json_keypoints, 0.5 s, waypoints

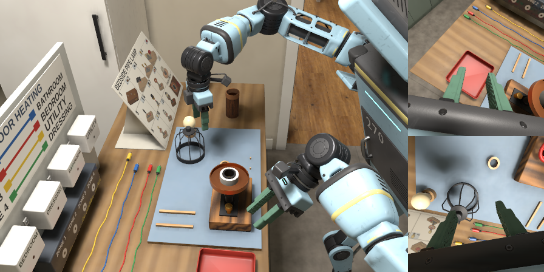R 567 -263 187, 0 2 -100, -21 98 2, 64. L 506 177 239, 70 7 -71, 9 -100 0, 35. Base. Camera 680 700 927, -10 -76 -64, -99 16 -4
{"right": {"points": [566.2, -265.6, 307.1, 575.3, -304.1, 186.4, 557.8, -222.4, 187.9]}, "left": {"points": [422.2, 169.0, 323.9, 508.9, 149.7, 238.7, 503.9, 204.5, 239.0]}, "base": [0.0, 0.0, 0.000]}

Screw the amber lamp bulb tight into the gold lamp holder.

{"right": {"points": [587.6, -387.8, 267.5, 618.2, -413.9, 147.0, 555.8, -358.3, 148.1]}, "left": {"points": [421.8, 170.4, 323.9, 508.8, 150.0, 239.1, 504.1, 204.9, 239.1]}, "base": [0.1, -0.1, 0.000]}
